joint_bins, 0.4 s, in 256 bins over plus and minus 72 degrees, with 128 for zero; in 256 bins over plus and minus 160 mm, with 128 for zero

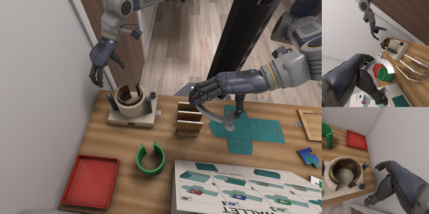R joints 9 18 -15 82 3 -63 2, 560 -172 174, 0 0 -100, 100 7 0, 96, tips 15 -11 123, 23 104 124, 6 106 125, -10 40 63, -21 39 58. L joints -1 0 23 109 48 -81 -88, 447 194 251, 44 -2 -90, -41 88 -22, 96, tips 15 23 118, 22 -110 122, 4 -110 124, -12 -106 122, -27 -101 104. Torso joints 743. Base. Camera 704 263 640, -33 -37 -86, -72 69 -2

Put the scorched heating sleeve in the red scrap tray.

115 132 124 132 116 119 152 255 128 128 128 128 128 128 128 128 128 128 128 130 128 128 129 128 128 128 128 128 128 128 255 128 128 128 128 128 128 128 128 128 128 128 128 128 128 128 128 128 128 128
